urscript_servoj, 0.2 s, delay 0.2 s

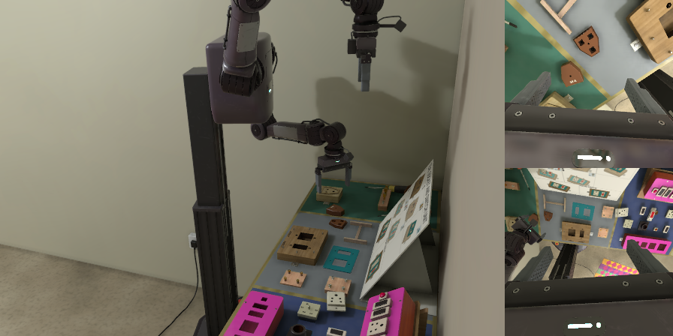R joints -12 146 33 104 -83 55 131, 425 -275 602, 0 0 -100, 0 -100 0, 110. L joints -3 5 -40 106 10 -101 150, 354 19 151, 0 0 -100, -87 -50 0, 110. Torso joints 933. Base. Camera 327 -1517 870, -16 91 -38, 99 15 -6
servoj([-0.2148, 2.5530, 0.5845, 1.8065, -1.4460, 0.9576, 2.2873]) # right
rq_move(0) # right
servoj([-0.0527, 0.0901, -0.6898, 1.8577, 0.1716, -1.7603, 2.6189]) # left
rq_move(0) # left
set_torso([0.933])
set_base([0.000, 0.000, 0.0000])

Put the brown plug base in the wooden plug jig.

servoj([-0.2159, 2.5534, 0.5839, 1.8051, -1.4456, 0.9576, 2.2865]) # right
servoj([-0.0305, 0.0728, -0.7059, 1.7840, 0.2216, -1.7170, 2.6958]) # left
rq_move(93) # left
